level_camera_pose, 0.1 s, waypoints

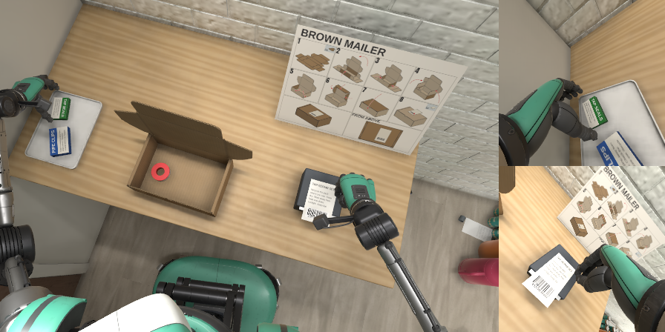R 230 881 155, 0 100 0, 2 0 100, 0, tips 14 42 123, 22 51 126, 4 49 125, -13 50 122, -27 53 109. L -583 963 447, 0 100 -1, 1 -1 -100, 88, tips 15 5 124, 21 -98 125, 4 -98 125, -13 -98 122, -28 -97 106. Base. Camera 1874, 0 97 25, 100 0 0
R557720289500600500502500600000t500500500i500500500m500500500r500500500l500500500 L354741362500600499501499400088t500500500i500500500m500500500r500500500l500500500 B500500500

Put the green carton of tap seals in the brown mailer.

Rt501502500i500498499r500501500 L354744362499600499502499400088t500501500r500501499l500499500
